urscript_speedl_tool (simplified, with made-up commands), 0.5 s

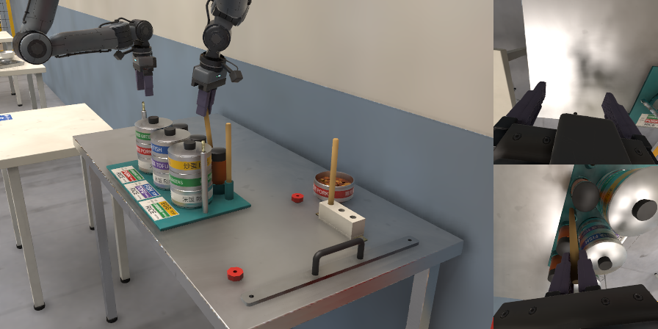R -116 357 1273, -20 97 12, -49 0 -87, 13. L -367 404 1706, 0 100 0, 46 0 -89, 94. Base. Camera 583, 0 38 93, 100 0 0

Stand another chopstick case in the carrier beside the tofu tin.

right: speedl(in_tool([0.007, 0.000, 0.025, 0.00, 0.00, 0.00]), a=5)
right: rq_move(255)
left: speedl(in_tool([0.000, 0.000, 0.000, 0.00, 0.00, 0.00]), a=5)
left: rq_move(0)
set_base([0.000, 0.000, 0.000])
